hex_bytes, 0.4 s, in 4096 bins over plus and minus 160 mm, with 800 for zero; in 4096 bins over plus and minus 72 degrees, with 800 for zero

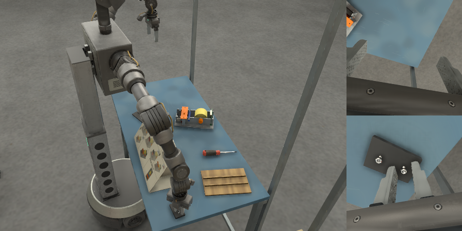R 34 1242 776, 0 100 0, 89 0 -46, 24. L -124 791 1699, 0 100 0, -43 0 91, 110. Base. Camera 2124, 0 64 76, 100 0 0

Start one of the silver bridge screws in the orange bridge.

7FD8008058018017F2FFF800800800800800800000800800800
